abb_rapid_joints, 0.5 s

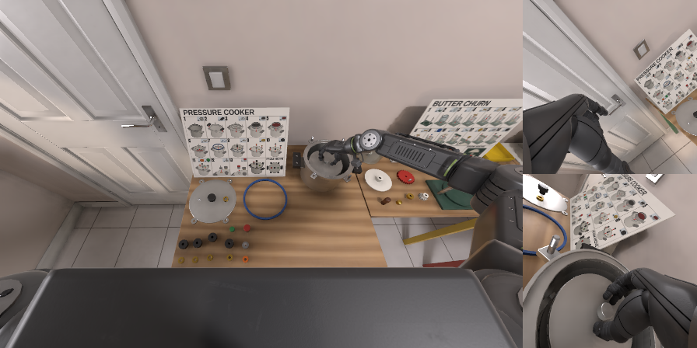R joints 65 57 -91 82 103 -33 -39, 546 -269 119, 1 0 -100, 64 77 1, 32, tips 12 17 105, 20 61 105, 5 62 105, -8 33 55, -18 33 50. L joints 55 132 -30 118 124 -68 4, 304 442 543, 0 0 -100, -100 0 0, 61, tips 13 11 103, 13 -89 104, 4 -36 64, -9 -33 56, -18 -32 50. Torso joints 889. Base. Head 0 58. Camera 121 0 695, 53 0 -85, 0 -100 0
T_ROB_R: MoveAbsJ [65.1,57.0,-91.5,82.4,103.3,-33.3,-38.7], vmax, fine, tool0;
T_ROB_R: g_MoveTo 32.3;
T_ROB_R: Set_thumb [12.4,16.5,104.5];
T_ROB_R: Set_index [20.3,61.2,105.2];
T_ROB_R: Set_middle [5.4,61.7,105.4];
T_ROB_R: Set_ring [-8.3,33.2,55.4];
T_ROB_R: Set_little [-17.7,32.7,50.1];
T_ROB_L: MoveAbsJ [55.0,131.5,-30.0,118.4,123.7,-67.8,4.0], vmax, fine, tool0;
T_ROB_L: g_MoveTo 60.5;
T_ROB_L: Set_thumb [12.7,10.5,103.2];
T_ROB_L: Set_index [13.2,-88.9,103.9];
T_ROB_L: Set_middle [4.5,-36.4,64.3];
T_ROB_L: Set_ring [-8.7,-33.3,55.7];
T_ROB_L: Set_little [-18.4,-32.4,50.5];
Set_torso [888.9];
Set_base [0.0,0.0,0.0];
Set_head [-0.1,58.0];

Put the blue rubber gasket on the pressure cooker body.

T_ROB_R: MoveAbsJ [69.2,59.8,-90.8,87.2,101.1,-37.0,-34.0], vmax, fine, tool0;
T_ROB_R: Set_thumb [12.3,16.5,104.5];
T_ROB_R: Set_index [20.3,61.3,105.1];
T_ROB_R: Set_middle [5.3,61.8,105.4];
T_ROB_R: Set_ring [-8.2,33.7,55.6];
T_ROB_R: Set_little [-17.5,32.7,50.1];
T_ROB_L: g_MoveTo 60.4;
T_ROB_L: Set_thumb [12.7,10.4,103.3];
T_ROB_L: Set_index [13.0,-89.2,104.2];
T_ROB_L: Set_middle [4.6,-36.4,63.3];
T_ROB_L: Set_ring [-8.7,-33.4,56.2];
T_ROB_L: Set_little [-18.1,-32.3,50.6];
Set_base [0.0,-0.1,0.0];
